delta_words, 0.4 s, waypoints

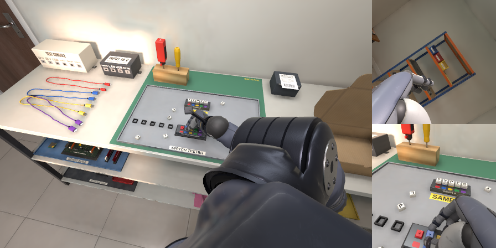R 9 588 475, -53 84 13, 24 0 97, 2, tips 15 34 125, 16 58 126, 6 44 68, -10 41 61, -21 40 55. L -600 84 15, -61 -13 78, 79 3 62, 96, tips 15 12 123, 21 -106 124, 4 -106 125, -13 -107 122, -28 -104 102. Base. Head -52 50. Camera 1480, 0 77 64, 100 0 0

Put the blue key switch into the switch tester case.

R down 2 tipnear 2 close 2t500506498i501495498m500500501r500500500l500500500 L near 1 B500500500
